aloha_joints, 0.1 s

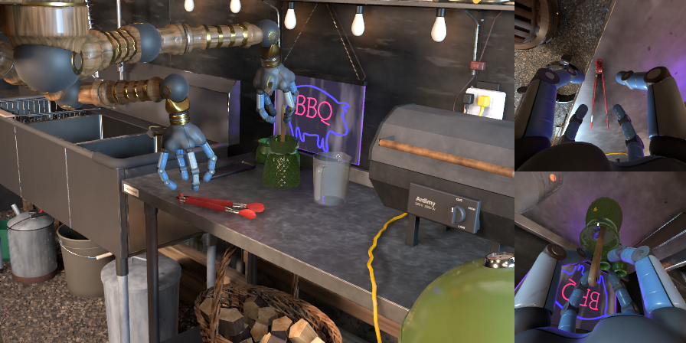R joints -40 90 87 52 102 74 85, 967 -10 243, 34 9 -94, 12 98 14, 47, tips 0 -35 178, 32 0 178, 0 33 178, -33 0 178. L joints 32 65 -89 112 -120 95 146, 617 17 80, 14 -6 -99, 36 93 -1, 84, tips 0 52 179, 51 0 179, 0 -51 179, -51 0 179. Torso joints 397. Camera -433 -1380 637, 66 69 -29, 73 -68 3
[0.563, 1.138, -1.552, 1.954, -2.097, 1.657, 2.544, 0.43, 0.000, 0.052, 0.179, 0.051, 0.000, 0.179, 0.000, -0.051, 0.179, -0.051, 0.000, 0.179, -0.691, 1.568, 1.511, 0.913, 1.786, 1.292, 1.478, 0.24, 0.000, -0.035, 0.178, 0.032, 0.000, 0.178, 0.000, 0.033, 0.178, -0.033, 0.000, 0.178, 0.397]

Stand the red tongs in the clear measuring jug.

[0.563, 1.138, -1.552, 1.954, -2.096, 1.657, 2.544, 0.43, 0.000, 0.052, 0.178, 0.052, 0.000, 0.179, 0.000, -0.052, 0.179, -0.052, 0.000, 0.179, -0.691, 1.568, 1.511, 0.913, 1.786, 1.292, 1.478, 0.31, 0.000, -0.040, 0.179, 0.040, 0.000, 0.179, 0.000, 0.040, 0.179, -0.040, 0.000, 0.179, 0.397]
